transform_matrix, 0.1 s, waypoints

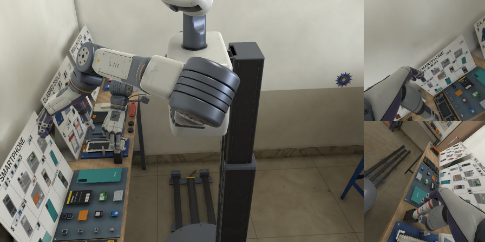R 349 -84 87, 14 -1 -99, 12 99 1, 16, tips 16 34 123, 25 66 127, 6 64 127, -10 43 56, -22 42 51. L 390 260 400, 0 0 -100, -100 0 0, 96, tips 15 12 123, 21 -106 124, 4 -106 125, -13 -107 122, -28 -104 102. Base. Camera 104 1003 902, -1 -84 -55, -100 2 -2
right matrix: -0.983 0.125 0.136 0.349 0.125 0.992 -0.008 -0.084 -0.136 0.009 -0.991 0.087; gripper: 0.016; thumb: 0.016 0.034 0.123; index: 0.025 0.066 0.127; middle: 0.006 0.064 0.127; ring: -0.010 0.043 0.056; little: -0.022 0.042 0.051
left matrix: 0.000 -1.000 0.000 0.390 -1.000 0.000 0.000 0.260 0.000 0.000 -1.000 0.400; gripper: 0.096; thumb: 0.015 0.012 0.123; index: 0.021 -0.106 0.124; middle: 0.004 -0.106 0.125; ring: -0.013 -0.107 0.122; little: -0.028 -0.104 0.102
base: 0.000 0.000 0.000

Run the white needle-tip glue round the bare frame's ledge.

right matrix: -0.991 0.129 0.045 0.356 0.133 0.987 0.086 -0.090 -0.033 0.091 -0.995 0.081; gripper: 0.002; thumb: 0.018 0.048 0.119; index: 0.023 0.056 0.123; middle: 0.006 0.057 0.124; little: -0.021 0.041 0.052
left matrix: 0.000 -1.000 0.000 0.390 -1.000 0.000 0.000 0.260 0.000 0.000 -1.000 0.399
